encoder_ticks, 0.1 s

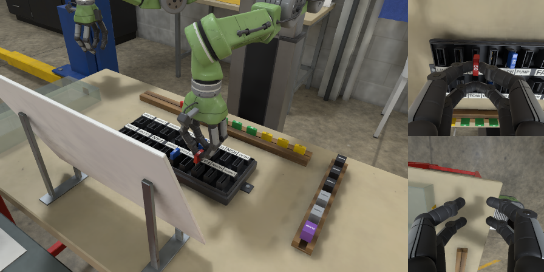R joints 37 -12 68 58 115 153 -112, 414 -451 117, 0 0 -100, -99 -17 0, 32, tips 18 -24 146, 18 24 146, -18 24 146, -18 -24 146. L joints -3 29 47 19 141 117 -127, 642 172 87, 0 0 -100, 0 -100 0, 1, tips 18 8 145, 18 -9 146, -18 -4 144, -18 4 144. Torso joints 776. Base. Camera 1112 459 530, -69 -42 -59, -54 84 4
2473,1912,2825,2713,3362,3792,776,32,18,-24,146,18,24,146,-18,24,146,-18,-24,146,2020,2375,2586,2264,3653,3375,607,1,18,8,145,18,-9,146,-18,-4,144,-18,4,144,776,0,0,2048

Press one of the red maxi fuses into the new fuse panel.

2473,1912,2825,2713,3362,3792,776,33,18,-24,146,18,25,146,-18,25,146,-18,-25,146,2016,2376,2582,2265,3649,3371,616,0,18,-28,118,18,42,98,-18,42,99,-18,-42,99,776,0,0,2048
